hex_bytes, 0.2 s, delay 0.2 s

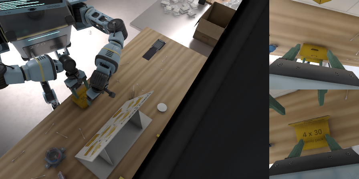R -225 985 647, 27 94 -21, -61 0 -79, 74. L -138 955 594, -16 98 12, -63 0 -78, 92. Base. Camera 1048, 7 82 57, 100 -8 0

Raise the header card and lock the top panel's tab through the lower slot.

73888A61B8097128010807B26746B47F98BB8010DA800800800
